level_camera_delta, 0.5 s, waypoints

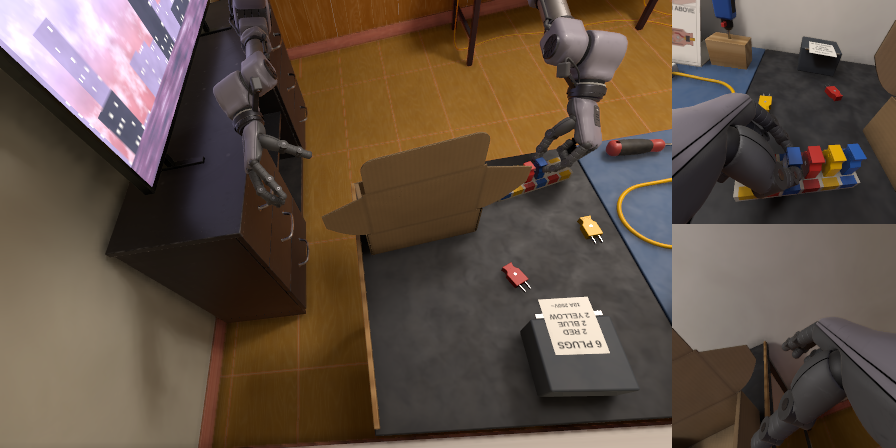R -196 516 454, 77 53 -37, -41 -3 -91, 96, tips 15 -12 123, 26 105 124, 5 106 125, -16 106 122, -40 102 103. L 325 643 502, -62 76 -17, -39 -12 91, 9, tips 17 -29 124, 22 -60 124, 5 -45 63, -12 -43 56, -28 -40 51. Base. Camera 700, -17 83 53, 98 20 0

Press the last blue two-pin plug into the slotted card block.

R499500500t500500500i500500500r500500500 L496483494502504498509t498505500i501491502m500501510r500503509l500502508 B500500500
